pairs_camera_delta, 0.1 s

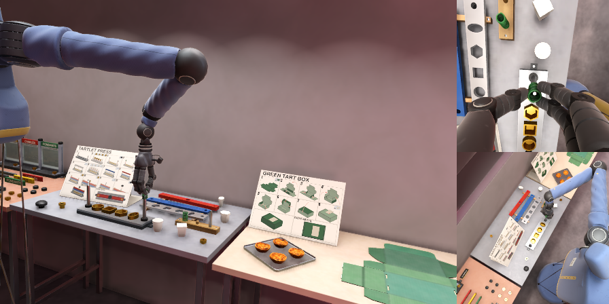R -377 171 1497, -5 99 15, -37 12 -92, 13, tips 0 -19 176, 15 17 178, -15 16 178. Base. Camera 1419, 7 -98 -17

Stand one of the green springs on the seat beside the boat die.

position x=+0 y=+5 z=+1 grip=-13 thumb thumb_x=+0 thumb_y=+8 thumb_z=-3 index index_x=+0 index_y=-6 index_z=-2 middle middle_x=+0 middle_y=-8 middle_z=-3 | base forward=+0 left=+0 turn_left=+0.0
